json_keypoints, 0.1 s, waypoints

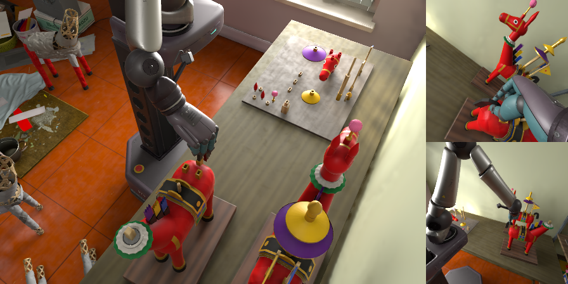R 424 -279 1002, 4 1 -100, 99 13 4, 1, tips 15 34 124, 16 55 126, 6 45 66, -10 41 59, -22 41 53. Base. Camera 734 -622 1672, -37 45 -81, 77 63 0
{"arm": {"points": [419.7, -279.7, 1121.8, 414.0, -280.0, 1001.5, 434.4, -277.4, 1002.3], "thumb": [15.1, 34.2, 124.4], "index": [16.1, 54.8, 126.0], "middle": [6.1, 44.7, 65.8], "ring": [-9.6, 41.4, 58.7], "little": [-21.6, 41.1, 52.6]}, "base": [0.0, 0.0, 0.000]}

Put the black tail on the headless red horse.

{"arm": {"points": [420.4, -280.0, 1121.4, 408.6, -281.1, 1000.9, 441.1, -276.9, 1002.1], "thumb": [15.0, 25.4, 124.5], "index": [15.0, 67.6, 125.0], "middle": [6.1, 44.7, 67.8], "ring": [-9.6, 41.4, 60.7], "little": [-21.6, 41.1, 54.6]}, "base": [0.5, -0.2, 0.000]}
